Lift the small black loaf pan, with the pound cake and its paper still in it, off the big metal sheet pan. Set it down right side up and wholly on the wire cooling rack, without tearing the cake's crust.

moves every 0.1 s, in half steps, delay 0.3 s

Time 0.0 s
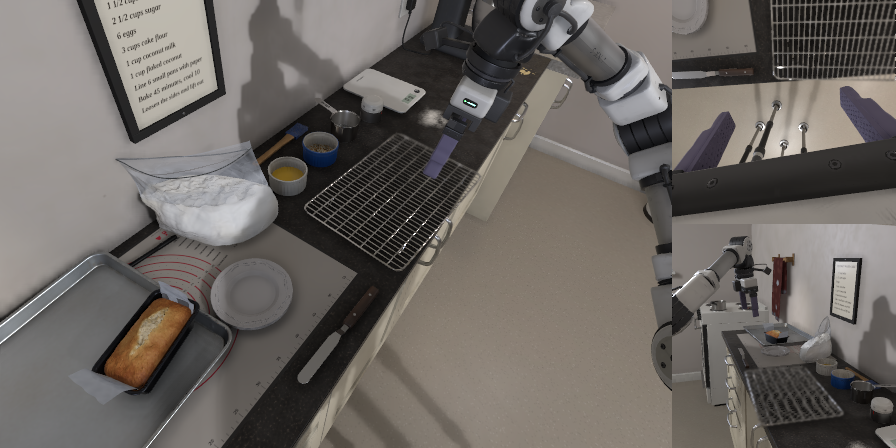C548 R548591372484599501543506590110e634579386

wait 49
R491502494500496502500
R478504488499492504500
R457508479498486510500
R438512472496480514500
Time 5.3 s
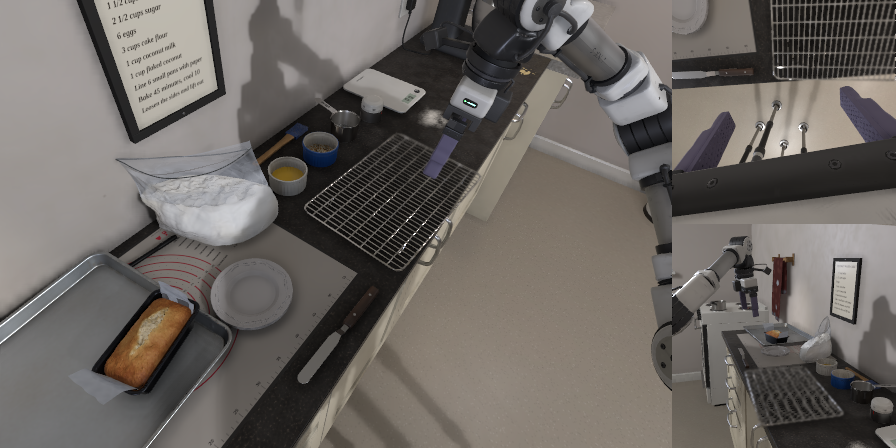C548 R548591372484599501542506590110e634579386

R421518463495474515500
R408520457497470518500
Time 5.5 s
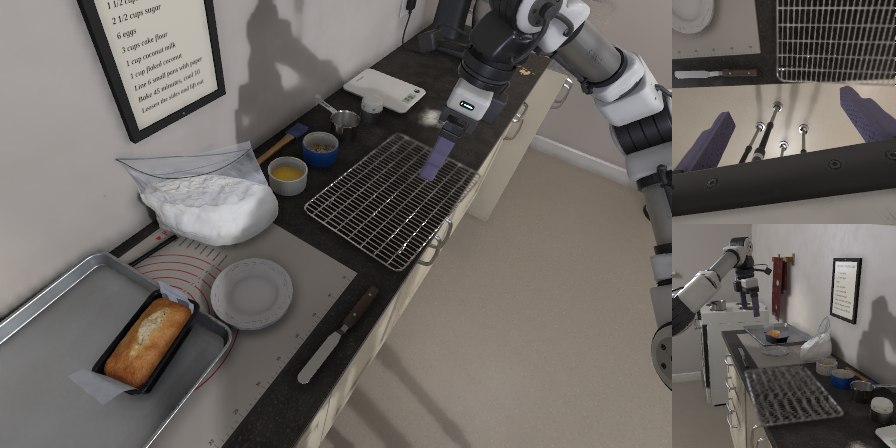C548 R546591371483598501540506591110e633579386

R402520452497466520500
R400522452497466522500
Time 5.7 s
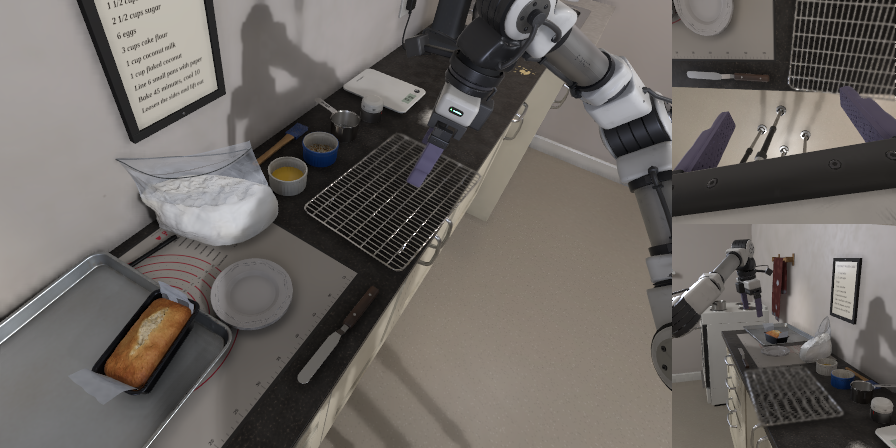C548 R538592368477597497532510594110e629581387

R400524452499466522500
R402524452499466520500e431538489
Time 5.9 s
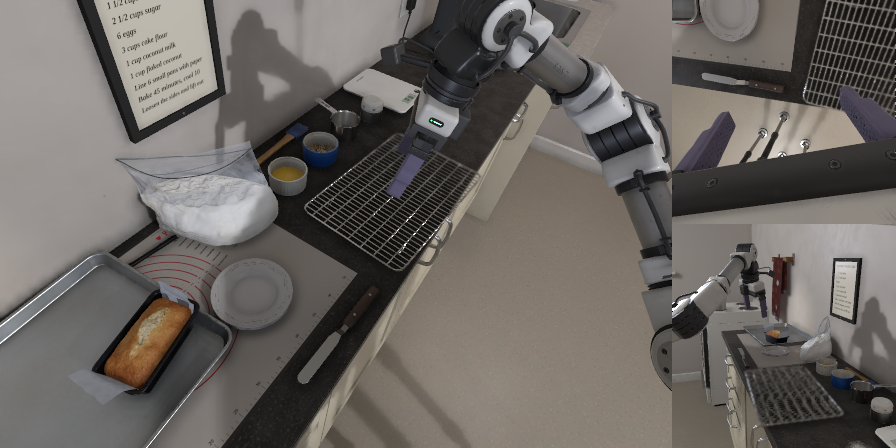C548 R529594363472596494520512597110e623583387

R402524452501466520500e430538485
R402526452501466520500
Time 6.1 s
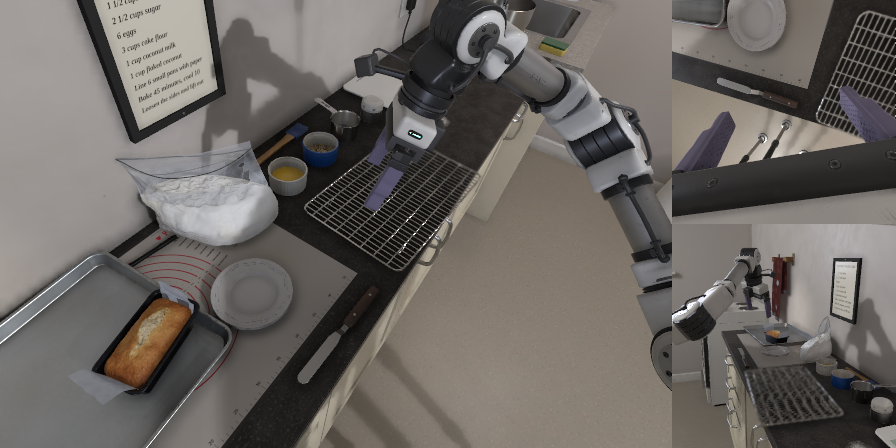C548 R519597358466593489508515599110e616586386

R404528454501466520500
R406528455501464520500
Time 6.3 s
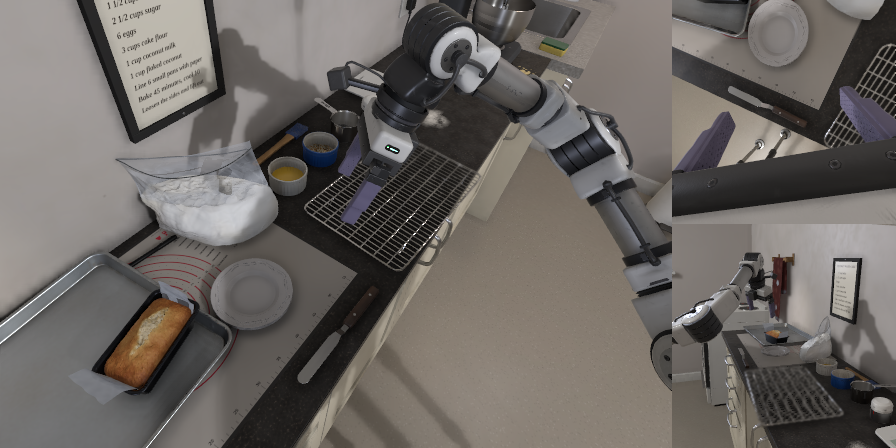C548 R509599353462591484495515599110e609589385

R406530455503464519500
R406530455505466519500
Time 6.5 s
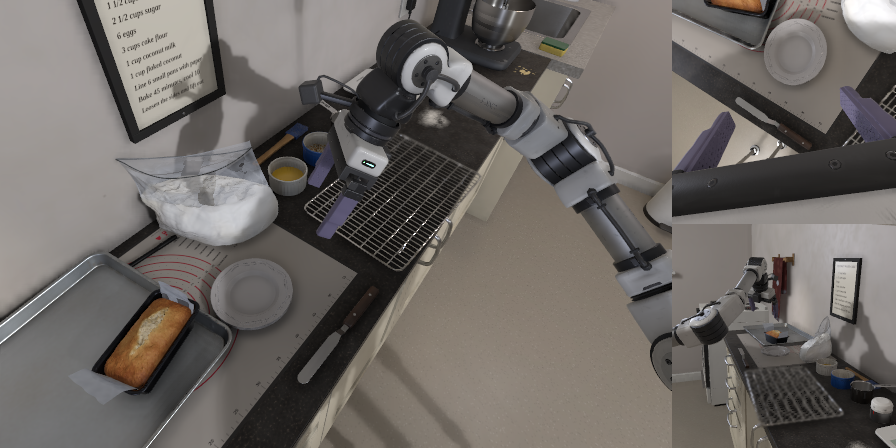C548 R502601350459589481485514598110e602593383

R408534455505466519500
R412536456505464519500
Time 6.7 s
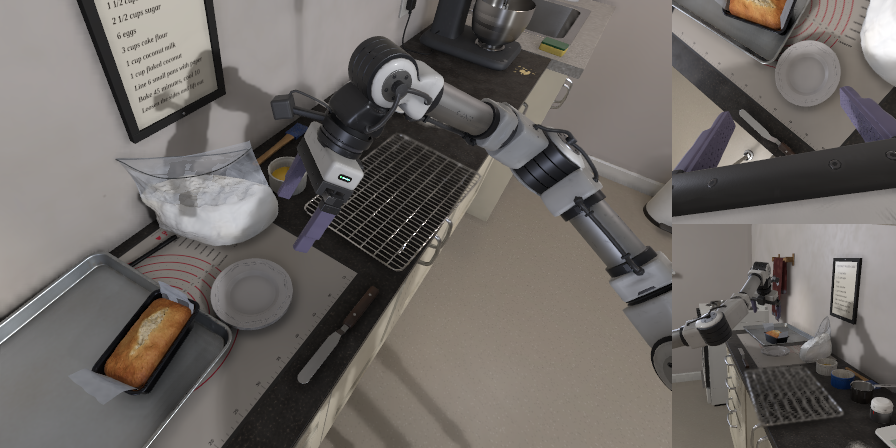C548 R490604344455586474469512594110e595596380

R416538458505464519500
R418540458505464517500
